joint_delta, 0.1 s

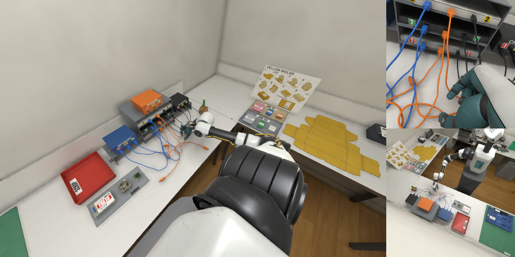R joints -16 53 105 48 -41 35, 415 -416 107, 10 34 -93, 97 -26 1, 14, tips 15 27 124, 15 67 126, 7 43 75, -10 40 66, -21 39 59. Torso joints 448. Base. Head -50 48. Camera 41 -66 748, 43 -51 -75, -77 -64 0

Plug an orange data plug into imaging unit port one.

R520538464656498329499t500500500i500500500m500500500r500500500l500500500 B500500500 E501500
